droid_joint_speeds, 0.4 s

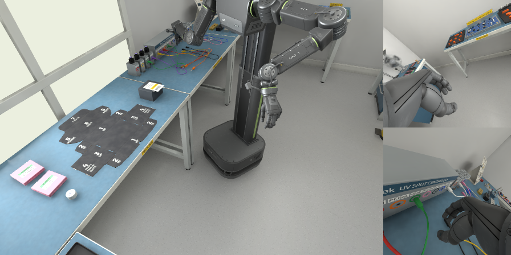R joints 21 12 94 85 -39 -62 38, 118 -684 888, 7 -4 -100, -62 -78 -1, 25, tips 12 21 104, 20 58 105, 5 58 105, -9 34 55, -18 33 50. L joints 58 99 -88 113 39 -63 112, 361 558 1032, 8 -2 -100, -29 -96 0, 26, tips 13 -20 104, 20 -59 106, 5 -59 105, -8 -34 56, -18 -33 50. Torso joints 881. Base. Camera 964 1027 1677, -35 -64 -68, -86 51 -4

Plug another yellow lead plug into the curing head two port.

[-0.39, -0.15, 0.15, 0.20, 0.78, 0.02, -0.64, 0.68, 0.000, 0.000, 0.000, 0.000, 0.000, 0.000, 0.000, 0.000, 0.000, 0.000, 0.000, 0.000, 0.000, 0.000, 0.000, 0.00, 0.00, 0.00, 0.00, 0.00, -0.01, 0.00, 0.68, 0.000, 0.000, 0.000, 0.000, 0.000, 0.000, 0.000, 0.000, 0.000, 0.000, 0.000, 0.000, 0.000, 0.000, 0.000, 0.000, 0.000, 0.000, 0.000]
